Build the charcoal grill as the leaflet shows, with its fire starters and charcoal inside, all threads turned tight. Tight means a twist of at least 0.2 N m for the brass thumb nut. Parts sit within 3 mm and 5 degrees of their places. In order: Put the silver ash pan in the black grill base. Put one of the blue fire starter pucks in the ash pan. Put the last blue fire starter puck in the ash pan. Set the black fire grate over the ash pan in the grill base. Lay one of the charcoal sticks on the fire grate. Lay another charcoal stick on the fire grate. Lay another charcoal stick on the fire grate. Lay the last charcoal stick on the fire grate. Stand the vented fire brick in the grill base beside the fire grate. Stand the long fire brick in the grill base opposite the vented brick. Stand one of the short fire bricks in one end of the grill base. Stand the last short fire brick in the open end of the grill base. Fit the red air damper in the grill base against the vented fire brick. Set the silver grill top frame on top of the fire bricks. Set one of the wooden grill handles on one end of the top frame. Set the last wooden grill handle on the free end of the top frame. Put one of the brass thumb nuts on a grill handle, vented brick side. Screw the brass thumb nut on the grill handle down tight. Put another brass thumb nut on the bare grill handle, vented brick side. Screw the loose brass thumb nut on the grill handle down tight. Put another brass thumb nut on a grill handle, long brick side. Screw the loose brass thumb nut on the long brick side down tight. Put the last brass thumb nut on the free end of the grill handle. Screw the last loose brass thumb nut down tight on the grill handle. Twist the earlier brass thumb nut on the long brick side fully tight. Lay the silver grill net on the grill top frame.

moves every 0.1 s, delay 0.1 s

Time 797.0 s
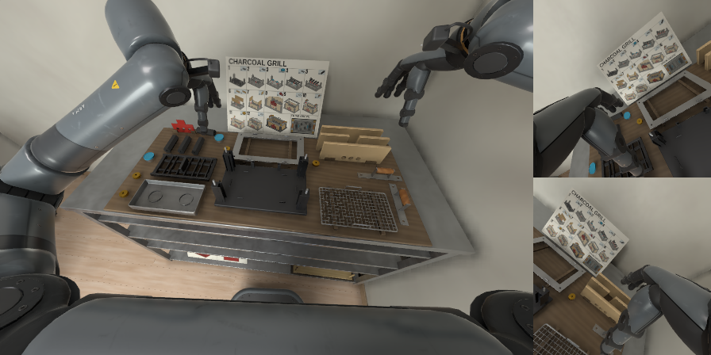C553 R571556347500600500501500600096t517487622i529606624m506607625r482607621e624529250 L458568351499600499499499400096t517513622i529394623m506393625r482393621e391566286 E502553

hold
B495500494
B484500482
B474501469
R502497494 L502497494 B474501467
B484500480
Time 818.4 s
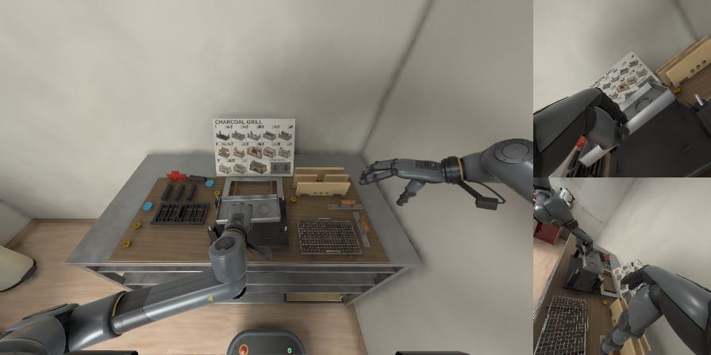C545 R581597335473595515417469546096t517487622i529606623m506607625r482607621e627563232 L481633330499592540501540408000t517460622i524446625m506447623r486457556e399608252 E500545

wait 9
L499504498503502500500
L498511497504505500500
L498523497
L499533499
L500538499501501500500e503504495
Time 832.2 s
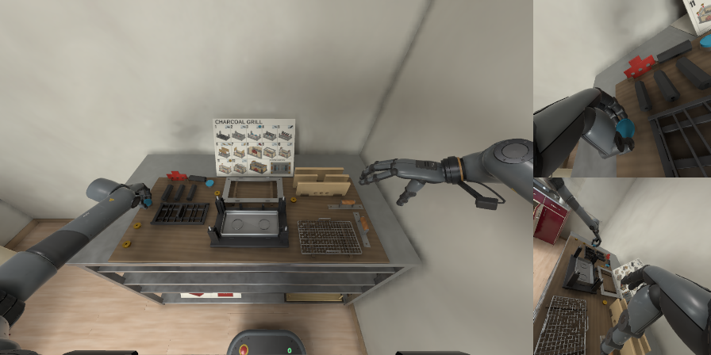C545 R581597335473595515417469546096t517487622i529606623m506607625r482607621e627563232 L368654363499600499532500405033t517479624i526429625m506429625r486457556e382587252 E500545

L551482489500497500500
L553485488500497499500m500505498
L553486488499497499500
L552485488499497499500
L552485488500497500500
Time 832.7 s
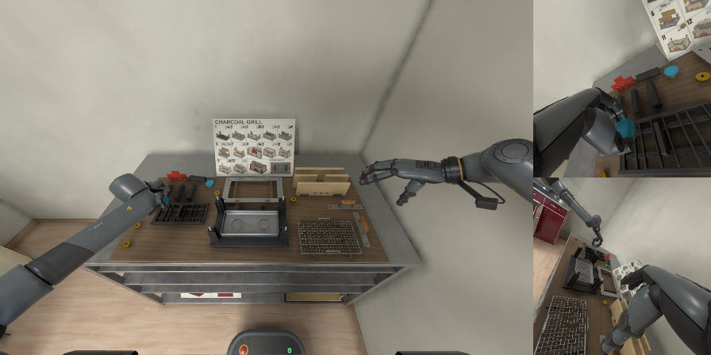C545 R581597335473595515417469546096t517487622i529606623m506607625r482607621e627563232 L396645358499600499537500407033t517479624i526429625m506429624r486457556e382590248 E500545

L552486488500497500500e507509506
L552486488500497500500e508509510
L552485488499497500500
L553485489499498499500
L552485489500498499500
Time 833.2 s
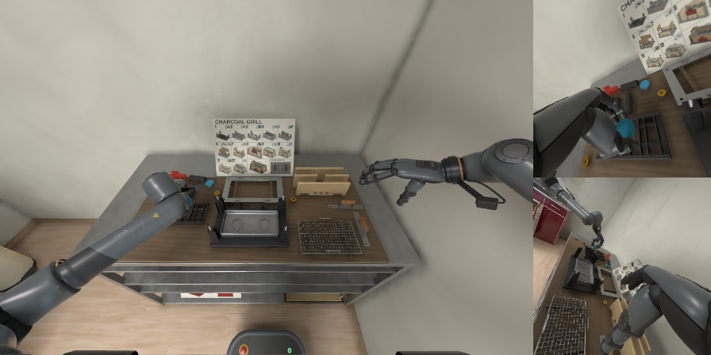C545 R581596335473595515417469546096t517487622i529606623m506607625r482607621e627563232 L424636352499600499543500410033t517479624i526429625m506429624r486457556e388596253 E500545

L552485488500497500500
L552485488500497500500e523512524
L552486488500497500500e526511526
L552489488499497500500e530512526
L550496488499497500500e532512523
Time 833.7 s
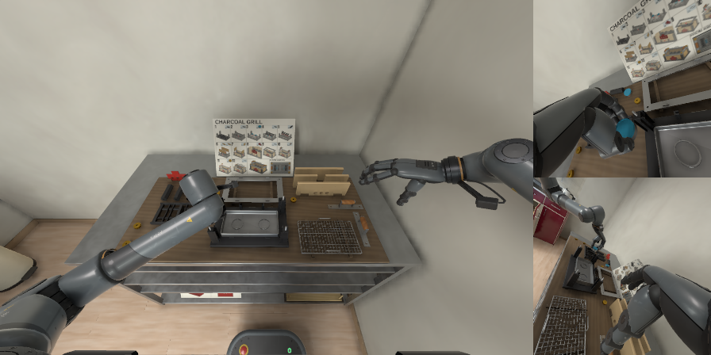C545 R581596335473595515417469546096t517487622i529606623m506607625r482607621e627563232 L452629346499600500548501412033t517479624i526429625m506429624r486457556e401603266 E500545

L537517491500497500500e525512511
L523538495500497500500e516512498
L510550497e508511491
L502550499500499499500e502508489
L498539500
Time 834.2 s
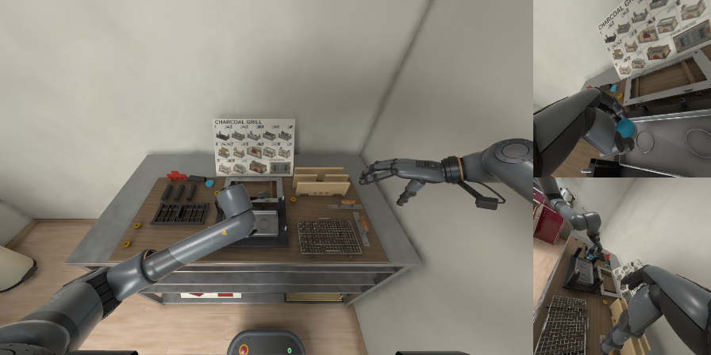C545 R581596335473595515417469546096t517487622i529606623m506607625r482607621e627563232 L466644343498600499552500415033t517479624i526429625m506429624r486457556e409609266 E500545

L499525500
L501512500
hold
hold
hold
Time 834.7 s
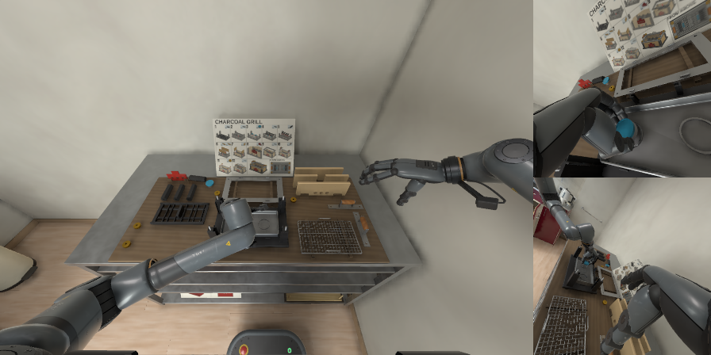C545 R581596335473595515417469546096t517487622i529606623m506607625r482607621e627563232 L466654343499600500553500415033t517479624i526429625m506429624r486457556e409610265 E500545

hold
hold
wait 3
L499501499500500499500
L499503498500500497500
L500504498500500497500
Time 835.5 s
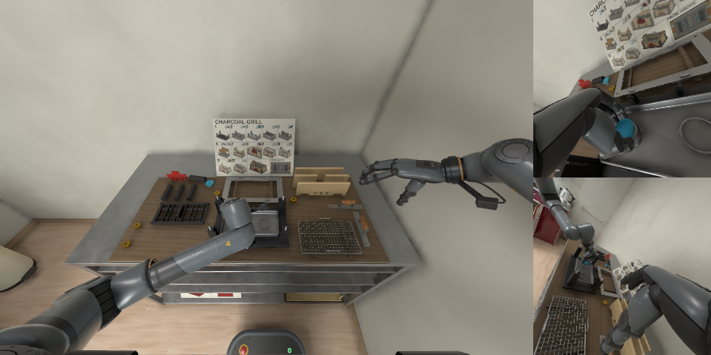C545 R581596335473595515417469546096t517487622i529606623m506607625r482607621e627563232 L466654343500600500553499415033t517479624i526429625m506429624r486457556e409610264 E500545

L500505499
L500505500
L500506500
L500506500
L500506500
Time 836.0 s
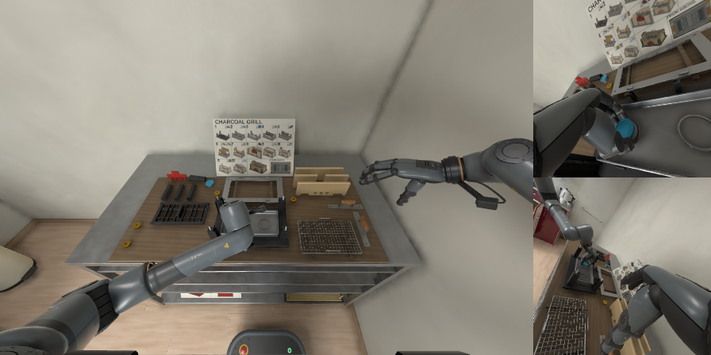C545 R581596335473595515417469546096t517487622i529606623m506607625r482607621e627563232 L466657342502600500552498415033t517479624i526429625m506429624r486457556e409610263 E500545

L500504500
hold
L500500500
hold
hold
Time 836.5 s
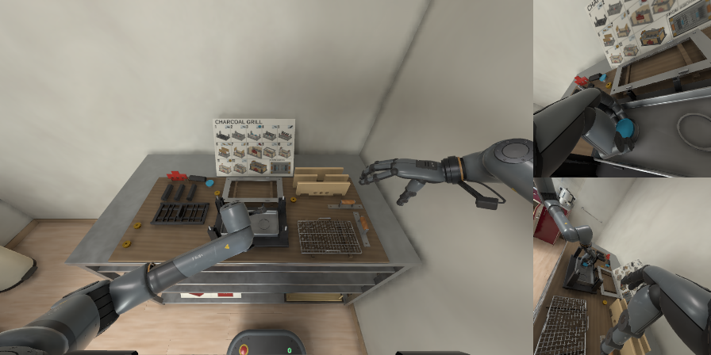C545 R581596335473595515417469546096t517487622i529606623m506607625r482607621e627563232 L466657343502600500552499415033t517479624i526429625m506430624r486457556e409610263 E500545

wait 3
Lt501494499i500503499m500502499
Lt500499500i500501500m500501500
Lt500501500i500499500m500499500
Lt500502500i500498500m500498500
Lt500502500i500498500m500497500
Lt500503500i500497500m500497500
Lt500505500i501494500m500494500r500502504
Lt500504500r500503506
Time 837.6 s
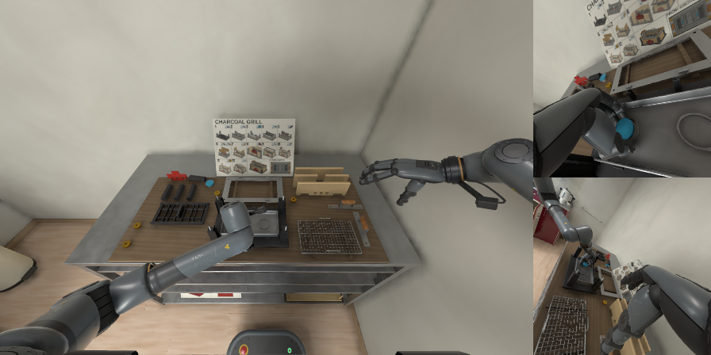C545 R581596335473595515417469546096t517487622i529606623m506607625r482607621e627563232 L466658342502600500552498415045t516484624i526423625m506423624r487458558e409610263 E500545

Lr500502507
Li500499500r500501506
L500493500r500500504
L500481500r500500503
L500467500
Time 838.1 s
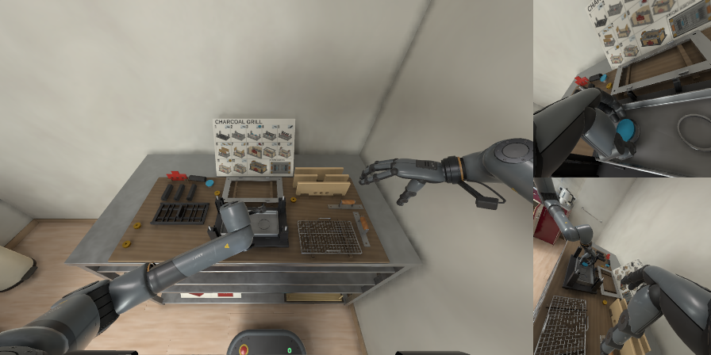C545 R581596335473595515417469546096t517487622i529606623m506607625r482607621e627563232 L466654342502600500553499415048t516486624i526421625m506421624r487460566e409610263 E500545

L499455500
L499447500e498491513
L500445500e499490516
L496449505500503500500t500502500i500498500m500498500e498489517
L490456515499508500500e494486516
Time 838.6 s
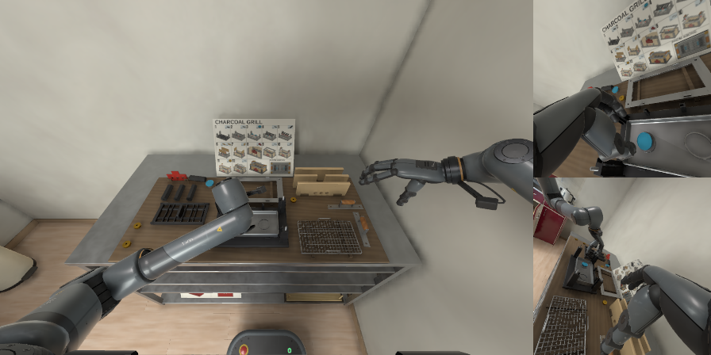C545 R581596335473595515417469546096t517487622i529606623m506607625r482607621e627563232 L466628343503600500551499414049t516486624i527421625m506421624r487460566e408606270 E500545

L482471527499510501500
L474492537500510501500
L470508542500509501500
L469514544501508500500
L469515544501508500500
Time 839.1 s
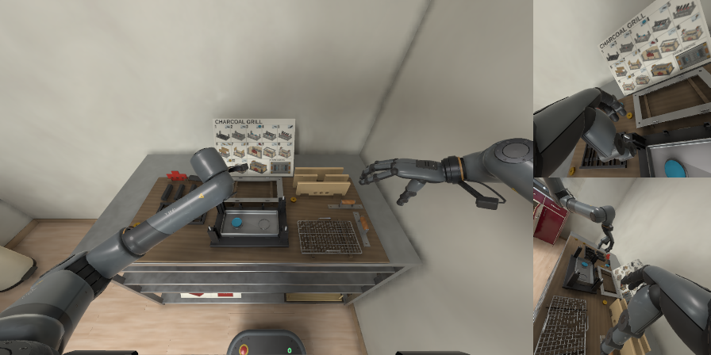C545 R581596335473595515417469546096t517487622i529606623m506607625r482607621e627563232 L452623362501600498535498406052t516488624i527419625m506419624r487460566e403599274 E500545

L469515543501508500500
L469514543501508500500e496487510
L469515544501509501500
L469515544501509501500
L470516543501508500500
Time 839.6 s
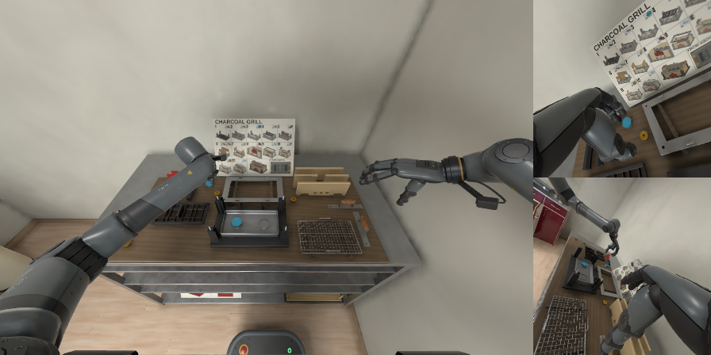C545 R581596335473595515417469546096t517487622i529606623m506607625r482607621e627563232 L435631385500600498520498402052t516488624i527419625m506419624r487460566e402592280 E500545

L471519542501508500500
L473525539501509501500
L478533531501509501500
L487542519501508501500
L494541508501505501500
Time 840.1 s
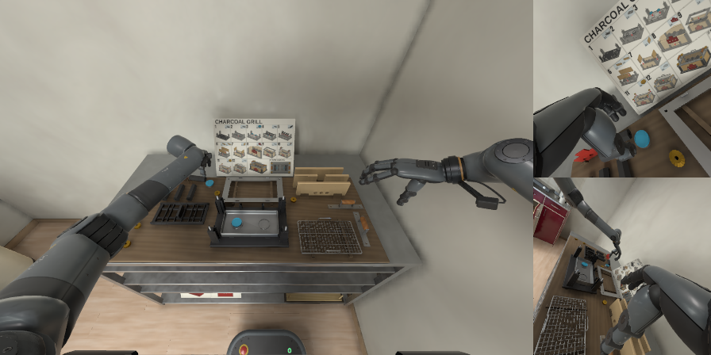C545 R581596335473595515417469546096t517487622i529606623m506607625r482607621e627563232 L423646402500600498504498400052t516488624i527419625m506419624r487460566e411588290 E500545

L498531502
L500518500
L500508499
hold
hold
